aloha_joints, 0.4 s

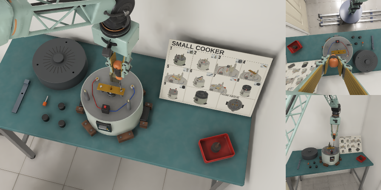R joints 33 36 86 0 59 160, 731 -457 1122, -1 2 -100, 23 97 1, 31. Torso joints 146. Base. Camera 168 -679 2141, 43 10 -90, 24 -97 0
[0.579, 0.633, 1.496, 0.006, 1.032, 2.792, 0.18, 0.146, 0.000, 0.000, 0.000]

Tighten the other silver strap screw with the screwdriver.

[0.572, 0.629, 1.502, -0.009, 1.029, 2.167, 0.00, 0.146, 0.000, 0.000, 0.000]
